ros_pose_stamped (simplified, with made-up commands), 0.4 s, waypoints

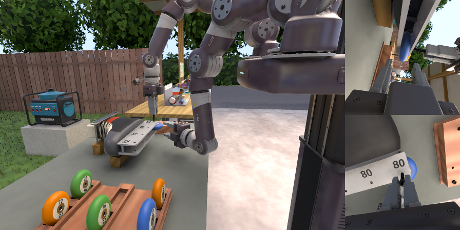R 496 -133 159, 0 0 -100, -9 -100 0, 12. L 425 -104 88, 78 -63 0, 0 0 100, 42. Base. Camera 226 653 353, 22 -94 -25, -98 -22 -2
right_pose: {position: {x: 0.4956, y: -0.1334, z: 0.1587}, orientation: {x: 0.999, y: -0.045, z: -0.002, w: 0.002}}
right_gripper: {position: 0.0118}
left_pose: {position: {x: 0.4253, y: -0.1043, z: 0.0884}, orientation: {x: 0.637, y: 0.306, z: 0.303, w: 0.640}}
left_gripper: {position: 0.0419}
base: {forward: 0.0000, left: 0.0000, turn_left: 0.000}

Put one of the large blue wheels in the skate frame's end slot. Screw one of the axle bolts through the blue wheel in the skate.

right_pose: {position: {x: 0.4955, y: -0.1331, z: 0.1468}, orientation: {x: 0.999, y: -0.045, z: -0.001, w: 0.001}}
right_gripper: {position: 0.0000}
left_pose: {position: {x: 0.4251, y: -0.1036, z: 0.0886}, orientation: {x: 0.635, y: 0.305, z: 0.303, w: 0.641}}
